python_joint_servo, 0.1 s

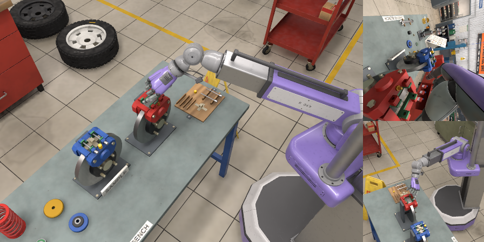R joints -45 103 139 26 -61 -85, 533 567 314, 54 22 -81, -39 92 -1, 65, tips 15 -10 122, 16 103 119, 7 36 86, -8 31 76, -18 32 67. Torso joints 585. Base. Camera -232 889 1214, 52 -31 -79, -51 -86 0
arm.servo_j([-0.779, 1.804, 0.139, 0.453, -1.060, -1.480])
arm.gripper.move(0.065)
arm.move_thumb(0.015, -0.010, 0.122)
arm.move_index(0.016, 0.103, 0.119)
arm.move_middle(0.007, 0.036, 0.086)
arm.move_ring(-0.008, 0.031, 0.076)
arm.move_little(-0.018, 0.032, 0.067)
torso.move(0.585)
base.move(0.000, 0.000, 0.000)

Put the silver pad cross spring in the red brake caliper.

arm.move_index(0.016, 0.104, 0.119)
arm.move_middle(0.007, 0.036, 0.087)
arm.move_ring(-0.009, 0.032, 0.078)
arm.move_little(-0.018, 0.033, 0.070)
